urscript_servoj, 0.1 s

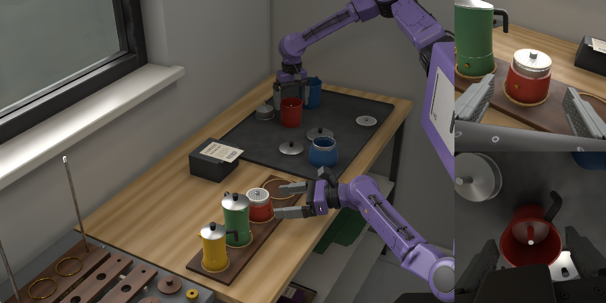R joints 148 65 4 91 -46 -73 94, 462 -520 85, 0 0 -100, -94 -33 0, 94. L joints 21 27 115 112 -59 70 55, 523 16 61, 96 -17 -24, -18 -98 0, 94. Torso joints 695. Camera 592 1180 940, 5 -85 -52, -100 -3 -5
servoj([2.5894, 1.1354, 0.0751, 1.5860, -0.8082, -1.2744, 1.6390]) # right
rq_move(0) # right
servoj([0.3690, 0.4763, 2.0142, 1.9580, -1.0278, 1.2218, 0.9653]) # left
rq_move(0) # left
set_torso([0.695])

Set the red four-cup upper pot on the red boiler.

servoj([2.5685, 1.1354, 0.0811, 1.5838, -0.8179, -1.2521, 1.6322]) # right
servoj([0.3690, 0.4768, 2.0143, 1.9578, -1.0278, 1.2208, 0.9666]) # left
